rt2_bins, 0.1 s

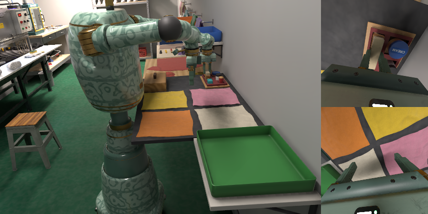R 411 19 170, 0 0 -100, 0 100 0, 110. L 474 474 63, 0 0 -100, 98 19 0, 23. Base. Camera 503 -1197 583, -19 89 -42, 98 18 -7

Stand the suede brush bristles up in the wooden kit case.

0 128 128 128 128 128 128 0 128 128 127 128 128 128 207 128 128 128
